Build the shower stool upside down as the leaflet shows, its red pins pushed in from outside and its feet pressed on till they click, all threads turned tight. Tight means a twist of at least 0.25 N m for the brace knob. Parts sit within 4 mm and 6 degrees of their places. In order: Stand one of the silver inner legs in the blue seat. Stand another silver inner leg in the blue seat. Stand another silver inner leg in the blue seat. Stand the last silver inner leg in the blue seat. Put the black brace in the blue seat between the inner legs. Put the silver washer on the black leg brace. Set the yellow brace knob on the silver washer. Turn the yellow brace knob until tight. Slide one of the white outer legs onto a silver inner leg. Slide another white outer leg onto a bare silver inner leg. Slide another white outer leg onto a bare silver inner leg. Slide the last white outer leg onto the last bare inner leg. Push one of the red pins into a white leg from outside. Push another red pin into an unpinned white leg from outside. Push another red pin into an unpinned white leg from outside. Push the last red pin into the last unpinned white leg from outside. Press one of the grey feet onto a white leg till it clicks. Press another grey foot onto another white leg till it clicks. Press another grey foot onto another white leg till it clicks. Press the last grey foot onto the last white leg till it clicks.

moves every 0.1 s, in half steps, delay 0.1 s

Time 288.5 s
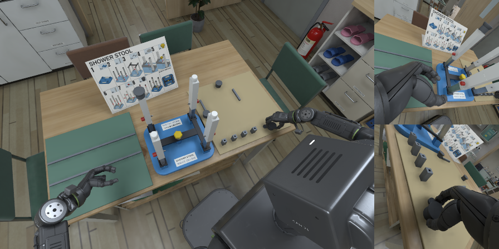C562 R616729374500600500413500549032t513516604i520561606m506561606r492534555l482533550e665647308 L434673294586544526544461419036t513485604i519437606m505436605r492466555l482467550e440645196

Rt500501500i500498500m500499500
Rt501508499i499496499m500497499r500500499l500500499
Rt501514497i499494498m499495497r500500497l500500498
R501494498t501516497i499493498m499493498
R500468500t501516497i499491498m500492498l501500498
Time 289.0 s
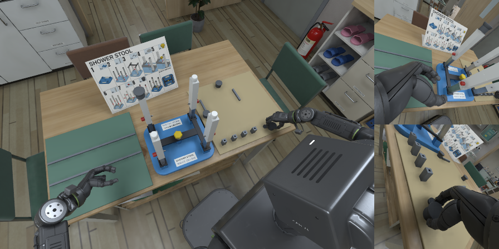C562 R616729374500600500413500549029t513518604i520560605m505559605r492534553l482533548e665647308 L434673294586544526544461419036t513485604i519437606m505436605r492466555l482467550e440645196

R493438499500498500500t501515497m500492498r500500498l501501498e505482484
R462418505500490500500t501514497r500500498
R427414510502484501500r500500498l500500498
R398418518502480504500
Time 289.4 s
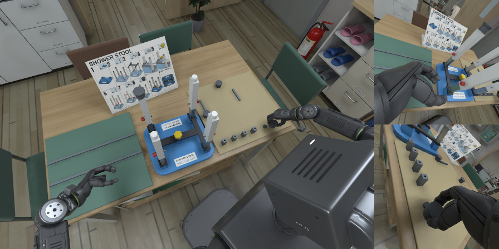C562 R612719375500600501411500546028t513518604i520559605m505559605r492534551l483534546e665643308 L434673294586544526544461419036t513485604i519437606m505436605r492466555l482467550e440645196

R386424520501480506500r500500498l500500498
R383424521501480506500
R385422518502482507500e476494574
R388416514502484507500r500501498l500501499e474498569
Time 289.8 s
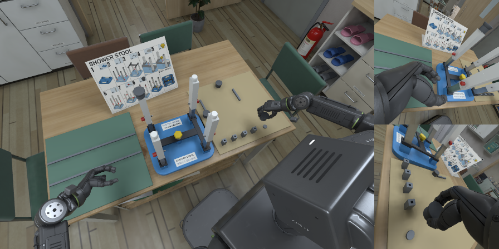C562 R593706378498600501406498535028t513518604i520559605m505559605r492534549l482534544e662640320 L434673294586544526544461419036t513485604i519437606m505436605r492466555l482467550e440645196

R392412513502486507500
R395406512501488506500
R399402513501488506500
R403400511501490506500
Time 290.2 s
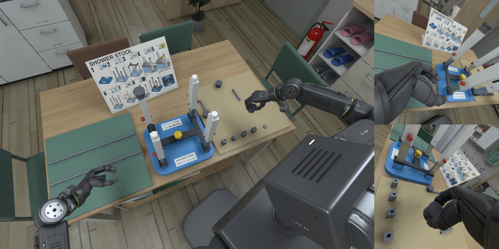C562 R574691381495600501404495527028t513518604i520559605m505559605r492535548l482535543e657638333 L434673294586544526544461419036t513485604i519437606m505436605r492466555l482467550e440645196

R406396508501492506500r499501499l500501499
R408394505501494506500
R409392504499494504500
R409392504
